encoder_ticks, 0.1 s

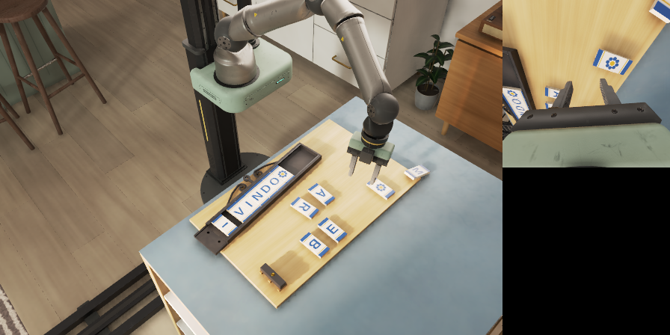R joints -22 53 -41 77 24 59 51, 661 -67 71, 0 -20 -98, 93 35 -7, 52. Torso joints 511. Base. Camera 1140 -812 1091, -53 40 -75, 66 74 -7
1800,2653,1578,2927,2325,2716,2623,52,511,0,0,2048

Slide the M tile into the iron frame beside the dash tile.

1759,2693,1555,2862,2339,2757,2772,52,511,0,0,2048
